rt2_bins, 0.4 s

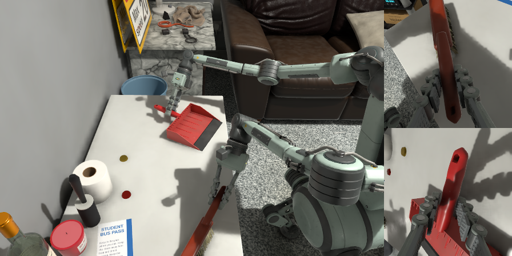R 666 -506 49, 43 55 -72, -40 -60 -69, 29. L 581 -31 67, 42 52 -74, 78 -63 0, 21. Camera 744 424 782, -14 -74 -66, -98 18 0

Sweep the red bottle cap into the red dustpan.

0 131 135 142 127 128 100 255 134 127 152 127 127 100 254
